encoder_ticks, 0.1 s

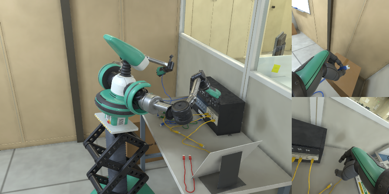R joints 130 83 -103 124 -112 86 -98, 485 -346 1048, 13 15 -98, 77 -64 0, 14, tips 15 26 124, 15 67 125, 7 44 74, -10 40 66, -21 39 59. L joints 123 37 -129 79 -115 100 1, 625 412 992, 56 46 -69, 63 -78 0, 1, tips 17 -35 124, 17 -58 125, 7 -45 63, -10 -43 56, -22 -42 51. Torso joints 213. Base. Camera -653 -1442 1776, 47 78 -41, 86 -51 0
3531,2998,882,3454,778,3031,935,14,15,26,124,15,67,125,7,44,74,-10,40,66,-21,39,59,3443,2465,583,2944,737,3191,2059,1,17,-35,124,17,-58,125,7,-45,63,-10,-43,56,-22,-42,51,213,0,0,2048

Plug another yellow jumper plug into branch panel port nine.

3531,2998,882,3455,779,3031,935,15,15,27,125,15,67,125,6,43,74,-10,40,66,-21,39,59,3431,2433,594,2921,739,3184,2049,0,19,-57,116,20,-36,115,7,-45,63,-11,-43,56,-22,-42,50,213,1,1,2066
